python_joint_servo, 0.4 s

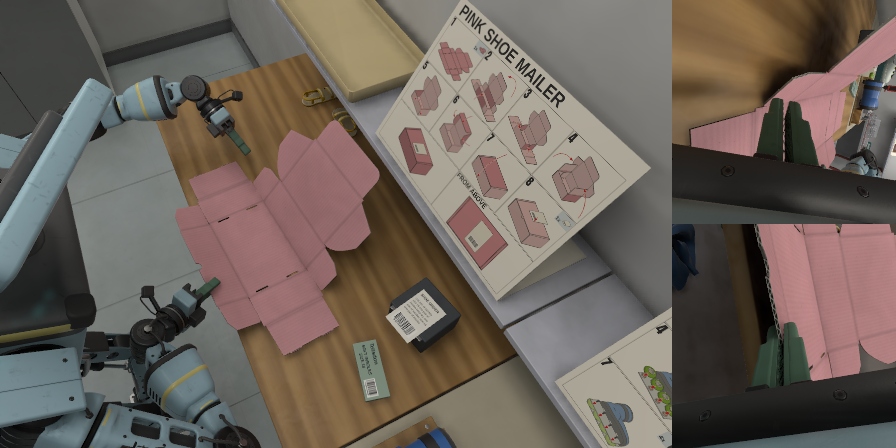R joints 81 34 -105 139 -26 -78 4, 375 -11 853, 78 51 -35, 40 3 92, 3. L joints 69 57 -36 83 113 -66 10, 585 325 896, 32 -77 -56, -5 -60 80, 4. Torso joints 392. Base. Camera 422 -605 1905, 24 50 -84, 90 -43 0
right.servo_j([1.407, 0.595, -1.840, 2.434, -0.450, -1.353, 0.074])
right.gripper.move(0.003)
left.servo_j([1.206, 0.996, -0.622, 1.441, 1.968, -1.155, 0.180])
left.gripper.move(0.004)
torso.move(0.392)
base.move(0.000, 0.000, 0.000)

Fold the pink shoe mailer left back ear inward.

right.servo_j([1.627, 0.601, -1.598, 2.437, 0.387, -1.287, 0.051])
right.gripper.move(0.000)
left.servo_j([1.261, 0.954, -0.668, 1.387, 1.887, -1.168, 0.188])
left.gripper.move(0.000)
